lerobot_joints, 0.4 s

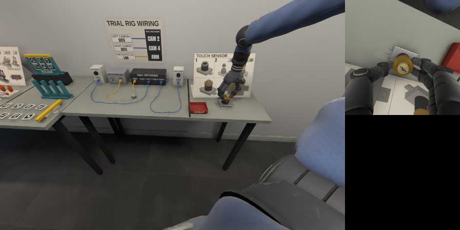R joints -21 128 -4 106 -52 26 42, 616 -673 67, 0 1 -100, 20 98 1, 42, tips 0 -33 176, 15 31 177, -15 31 178. Torso joints 577. Base. Camera 130 -45 549, 67 -31 -68, -43 -90 0
{"j1.pos": -21.0, "j2.pos": 127.8, "j3.pos": -3.7, "j4.pos": 106.0, "j5.pos": -52.4, "j6.pos": 25.9, "j7.pos": 42.4, "grip.pos": 27, "thumb_x.pos": 0.0, "thumb_y.pos": -33.0, "thumb_z.pos": 176.3, "index_x.pos": 15.2, "index_y.pos": 31.3, "index_z.pos": 177.3, "middle_x.pos": -15.2, "middle_y.pos": 31.2, "middle_z.pos": 177.9, "t1.pos": 576.9, "forward.pos": 0.0, "left.pos": 0.0, "turn_left.pos": 0.0}

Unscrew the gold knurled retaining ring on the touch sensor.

{"j1.pos": -21.5, "j2.pos": 132.9, "j3.pos": -8.8, "j4.pos": 106.7, "j5.pos": -44.4, "j6.pos": 28.0, "j7.pos": -1.3, "grip.pos": 18, "thumb_x.pos": 0.0, "thumb_y.pos": -13.7, "thumb_z.pos": 170.3, "index_x.pos": 15.2, "index_y.pos": 18.6, "index_z.pos": 174.0, "middle_x.pos": -15.2, "middle_y.pos": 17.7, "middle_z.pos": 174.4, "t1.pos": 576.4, "forward.pos": -0.1, "left.pos": 0.3, "turn_left.pos": 0.0}
